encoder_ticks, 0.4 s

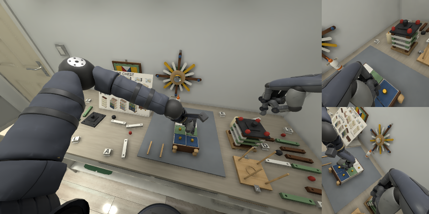R joints 126 70 -94 119 104 -78 27, 433 -242 349, -9 2 -100, 89 45 -7, 0, tips 21 45 80, 17 48 125, 6 44 75, -10 40 66, -23 38 60. L joints 106 20 -116 111 63 -41 91, 474 -64 131, -18 -26 -95, -92 38 7, 0, tips 21 -43 80, 18 -45 124, 6 -44 74, -10 -40 66, -23 -38 59. Torso joints 701. Base. Head 13 42. Camera 131 18 580, 73 17 -66, 22 -98 0
3486,2843,974,3404,3236,1156,2358,0,21,45,80,17,48,125,6,44,75,-10,40,66,-23,38,60,3255,2279,731,3310,2764,1576,3088,0,21,-43,80,18,-45,124,6,-44,74,-10,-40,66,-23,-38,59,701,0,0,2048,2193,2521

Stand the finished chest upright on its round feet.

3442,2728,884,3313,3207,1144,2636,0,21,44,81,17,48,125,6,43,75,-10,40,67,-22,38,60,3266,2324,743,3242,2981,1537,3115,0,21,-44,80,17,-47,124,6,-44,74,-10,-40,67,-22,-39,60,701,0,0,2048,2193,2521
